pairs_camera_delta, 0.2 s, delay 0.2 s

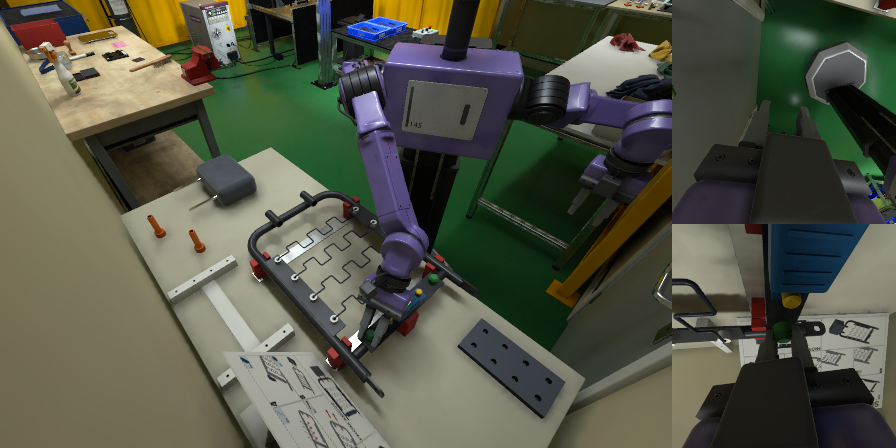R 72 235 665, -30 92 27, 83 39 -39, 22. L 555 -24 695, 2 69 73, -67 -53 52, 40. Base. Camera 750, -2 -69 -73

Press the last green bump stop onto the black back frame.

R: position x=-1 y=+9 z=+9 rotation rx=+0.1 ry=+0.0 rz=+0.0 grip=-22 | L: position x=+0 y=+0 z=+0 | base forward=+0 left=+0 turn_left=+0.0
